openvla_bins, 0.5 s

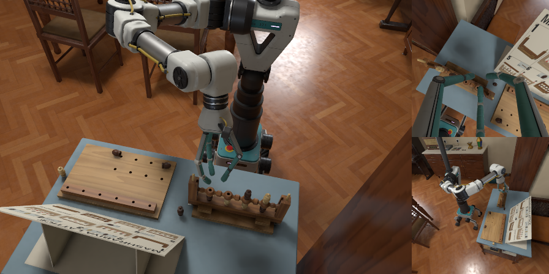R 24 105 850, 0 89 46, -97 -11 22, 32, tips 0 -23 200, 19 11 200, -19 11 200. Base. Camera 1758, 5 -63 -77

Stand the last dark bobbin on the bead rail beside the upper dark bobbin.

72 167 174 164 116 120 47 128 128 128 128 128 128 128 128 128 128 128 128
